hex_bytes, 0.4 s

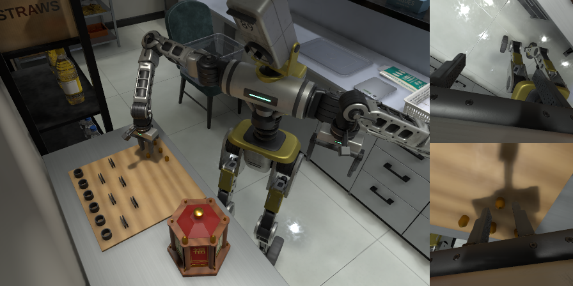R -266 954 956, 0 100 0, -90 0 44, 35. L 349 656 612, 0 100 0, -88 0 48, 110. Base. Camera 1010, 2 69 72, 100 -3 0

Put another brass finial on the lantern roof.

8067EB8AB800800800AE8800800800800800800000800800800
